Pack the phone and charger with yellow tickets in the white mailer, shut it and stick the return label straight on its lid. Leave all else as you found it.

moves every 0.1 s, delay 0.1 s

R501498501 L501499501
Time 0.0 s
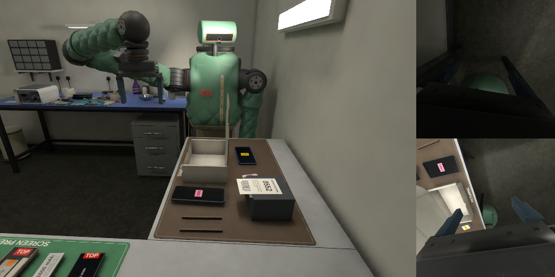C522 R445544428500600500400500506110e357506516 L530699476500600500400500506110e560684592

L501506505
L501516511
L503525523
L506528536
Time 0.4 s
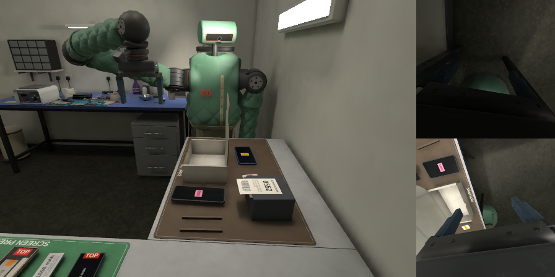C522 R445544428500600500400500506110e357506516 L530703479500600500400500506110e560684594

L509523547
L511512552
L513505554
L513503554
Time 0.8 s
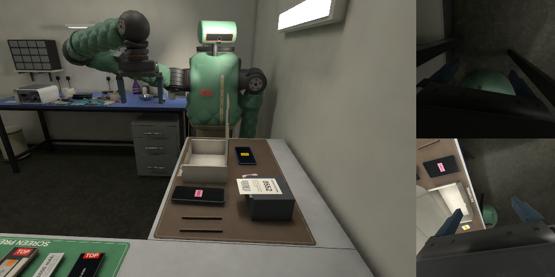C522 R445543428500600500400500506110e357506516 L534712498500600500400500506110e565683614

L512502548
L510501540
L506500525
hold
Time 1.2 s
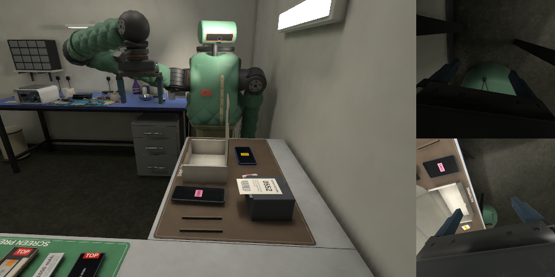C522 R445543428500600500400500506110e357506516 L538712516500600500400500506110e571679635

L501500503
hold
hold
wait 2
L501498500
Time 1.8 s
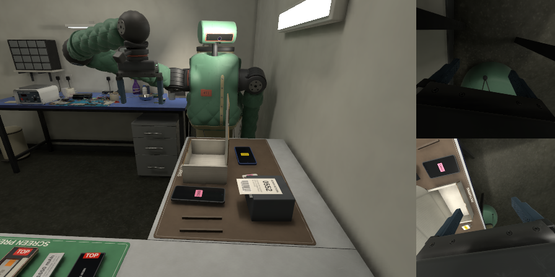C522 R445544428500600500400500506110e357506516 L539713518500600500400500506110e571679638

hold
hold
L500499501
B500498502
B498494506
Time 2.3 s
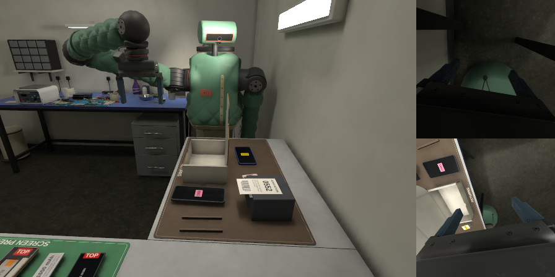C522 R445544428500600500400500506110e357506516 L539712518500600500400500506110e572679638

B496488512
B494481518
B493474525
B491468531
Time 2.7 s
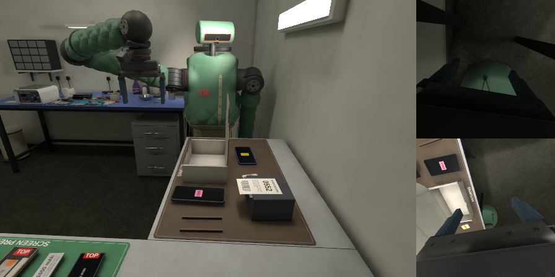C522 R447543428500600500400500502110e355506513 L537712521500600500400500502110e566679641

B490463536
B489459540
B488453546
B487449549
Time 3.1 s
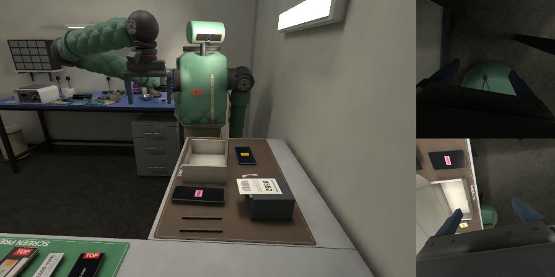C522 R453544427500600500400500491110e352506503 L532712530500600500400500491110e549679652

B486445553
B485441557
B484438561
B484437561
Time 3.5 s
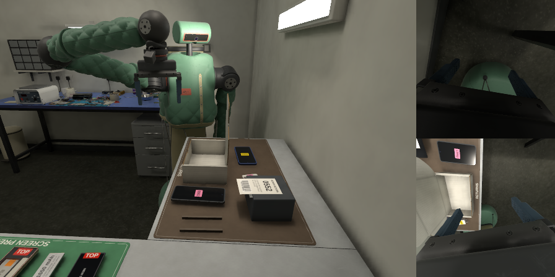C522 R461543427500600500403500475110e350506486 L523712541500600500403500475110e522679664

B484435563
B484435563
B484433565
B484434564
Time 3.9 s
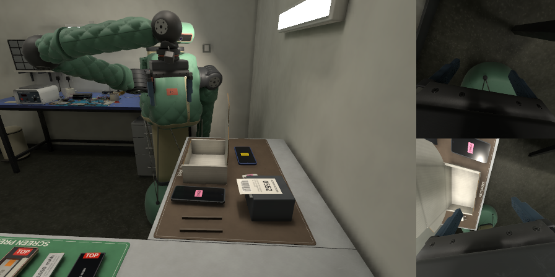C522 R470544429500600500409500458110e350506467 L510713552500600500409500458110e487679672

B484435563
B485439559
B485440558
B486444554
